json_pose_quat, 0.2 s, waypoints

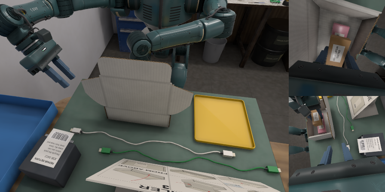R 617 -242 199, 5 54 -84, 100 0 6, 32. L 526 -28 81, 1 0 -100, -100 0 -1, 51. Base. Camera 994 70 585, -66 -12 -74, -17 99 -1
{"right": {"position": [0.617, -0.242, 0.199], "rotation": [0.176, -0.672, -0.685, -0.218], "gripper": 0.032}, "left": {"position": [0.526, -0.028, 0.081], "rotation": [0.004, -0.707, 0.707, -0.002], "gripper": 0.051}, "base": [0.000, 0.000, 0.000]}

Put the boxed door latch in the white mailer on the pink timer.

{"right": {"position": [0.617, -0.242, 0.200]}, "left": {"position": [0.527, -0.027, 0.056], "gripper": 0.048}}
